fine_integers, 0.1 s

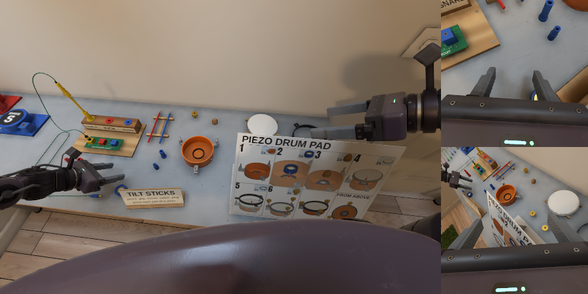R 336 -276 1137, 49 61 -62, 63 -74 -24, 110. L 436 335 847, 44 -48 -76, -73 -68 1, 62. Base. Camera 121 -10 1428, 53 -8 -84, -14 -99 0
33627,-27632,113704,-23486,-7167,-9775,11000,43615,33495,84663,24823,-10737,9196,6232,0,0,0

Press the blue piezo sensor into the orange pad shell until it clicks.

33636,-27621,113703,-23483,-7169,-9788,11000,42757,34058,84975,23621,-12398,8858,6232,0,-1,0
